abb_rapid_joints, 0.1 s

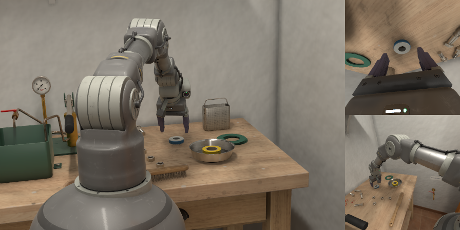R joints -22 70 3 56 -5 32 4, 703 293 62, 35 14 -93, -38 93 0, 78. Torso joints 239. Camera -741 -690 609, 79 54 -27, 56 -83 -4
MoveAbsJ [-22.3,70.0,2.9,55.7,-5.3,32.5,4.5], vmax, fine, tool0;
g_MoveTo 77.7;
Set_torso [239.0];

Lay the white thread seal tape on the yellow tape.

MoveAbsJ [-22.0,70.7,3.5,55.6,-5.7,30.8,3.0], vmax, fine, tool0;
